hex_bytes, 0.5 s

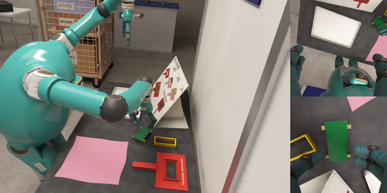R 32 701 937, 0 100 1, -89 0 45, 50, tips 0 -34 137, 12 33 134, -12 33 134. L -73 349 1219, 0 100 0, 16 0 -99, 126, tips 0 75 145, 12 -74 147, -12 -74 147. Base. Camera 773, 3 50 87, 100 -6 0

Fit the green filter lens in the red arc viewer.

81D7D39A27F881C7E49268007E47E280082680B80082680B800800800800800800000800800800800800800800800800800800800
